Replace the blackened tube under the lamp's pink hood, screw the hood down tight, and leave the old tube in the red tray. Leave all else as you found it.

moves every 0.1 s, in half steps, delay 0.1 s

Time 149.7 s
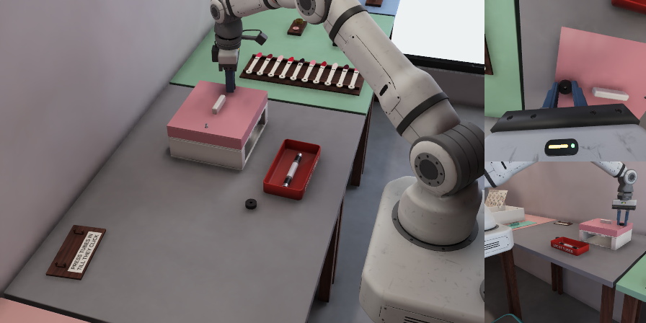C539 R486720603500600500484500401025e537625535

R500500500501622498500
R500500500501622498500
R500500500501620498500
R500500500501620498500
R500500500501622498500
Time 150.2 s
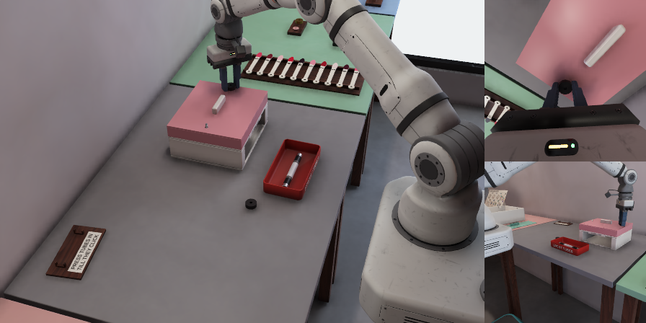C539 R486721603499600500406499466025e537625535

R500500500501622498500
R500500500501622498500
R500500500501620498500
R500500500501620498500
R500500500501620498500
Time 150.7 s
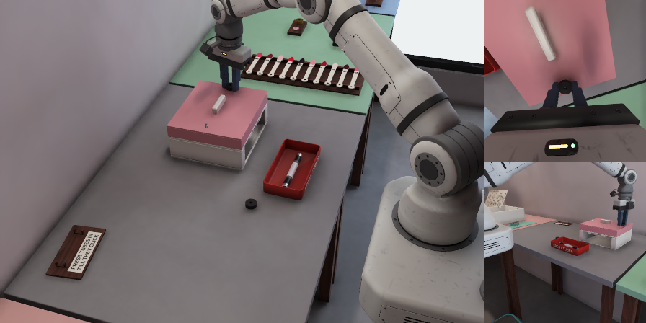C539 R486721603499600500424499565025e537624535

R500500500501622498500
R500500500500622500500
R500500500500622500500
R500500500500622500500
R500500500500614500500
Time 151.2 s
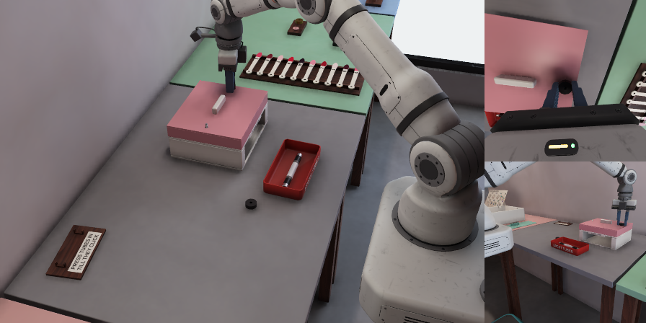C539 R486721603500600500519500598025e537624535

R500500500500574500500
R500500500500530500500
hold
hold
R500500500500500500513
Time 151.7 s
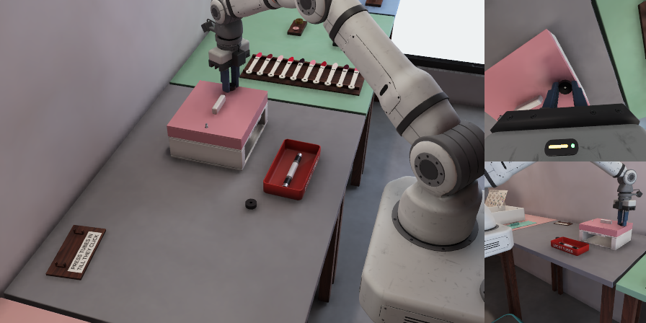C539 R486721603500600500567500574025e537625535

hold
hold
hold
R500498500500492500500
R500498500500452500500
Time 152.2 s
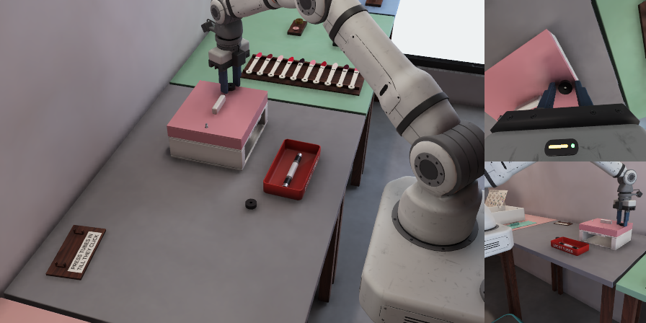C539 R486721603500600500567500574038e537625535

R500500500500408500500
R501500498500384500500
R501500498498378499500
R502498501498378499500
R502500501500378500500
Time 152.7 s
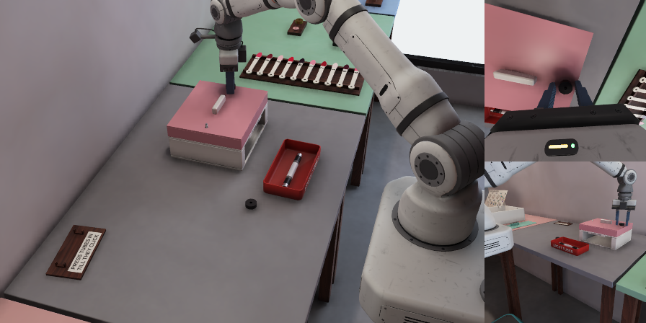C539 R486721603500600500489500599038e537625535

R500500500499378502500
R500500500500376500500
R500500500500376500500
R500500500500378500500
R501498498498378499500
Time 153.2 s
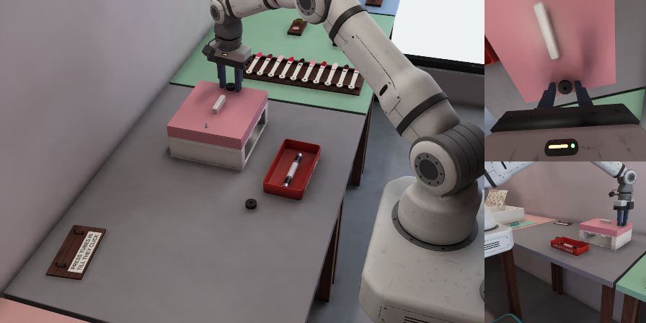C539 R486721603500600500408500538038e537625535

R500498500498378499500
R500500500500378500500
R500500500499378502500
R501500498499376502500
R500500500500376500500
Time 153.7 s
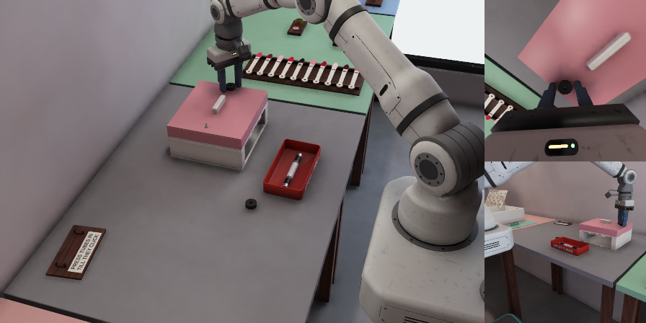C539 R486721603500600500422500437038e537625535

R500500500500378500500
R500498500500378500500
R502500501500378500500
R500500500500378500500
R500500500500378500500
